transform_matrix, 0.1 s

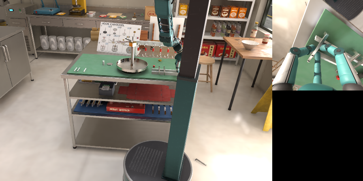R -12 -451 848, 0 0 -100, 96 27 0, 15, tips 0 -16 152, 14 8 152, -12 7 151. Base. Camera -189 1199 1558, 27 -83 -49, -94 -33 4
matrix: -0.269 0.963 -0.002 -0.012 0.963 0.269 -0.003 -0.451 -0.003 -0.003 -1.000 0.848; gripper: 0.015; thumb: 0.000 -0.016 0.152; index: 0.014 0.008 0.152; middle: -0.012 0.007 0.151
base: 0.000 0.000 0.000

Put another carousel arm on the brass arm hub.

matrix: -0.268 0.963 -0.003 -0.012 0.963 0.268 0.000 -0.451 0.000 -0.003 -1.000 0.847; gripper: 0.000; thumb: 0.000 -0.006 0.147; index: 0.001 0.001 0.145; middle: -0.001 0.001 0.145
